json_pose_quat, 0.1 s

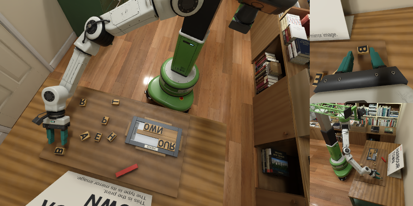R 969 -266 77, 72 33 -61, 41 -91 0, 50. Base. Camera 862 155 794, -38 -16 -91, -49 87 6
{"arm": {"position": [0.969, -0.266, 0.077], "rotation": [0.093, -0.877, -0.190, -0.432], "gripper": 0.050}, "base": [0.000, 0.000, 0.000]}

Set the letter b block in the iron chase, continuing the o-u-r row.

{"arm": {"position": [0.983, -0.262, 0.067], "rotation": [0.092, -0.877, -0.188, -0.432], "gripper": 0.057}}
